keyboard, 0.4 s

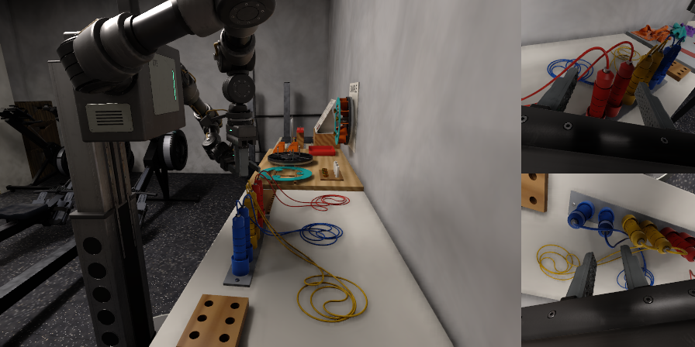R -56 197 771, 0 100 0, -37 0 93, 33. L -53 283 1081, 58 20 -79, -80 1 -59, 76. Base. Camera 474, -1 26 96, 100 2 0

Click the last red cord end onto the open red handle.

L> a15 r27 w21 z4
